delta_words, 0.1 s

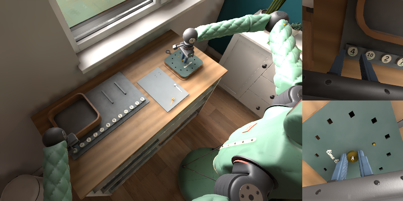R 244 924 834, 0 100 0, -41 0 91, 24. L -392 915 205, 0 100 0, 74 0 67, 33. Base. Camera 968, 1 88 48, 100 -1 0

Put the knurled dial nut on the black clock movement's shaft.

R right 0 cw 29 close 24 L right 0 tipaway 0 B500500500
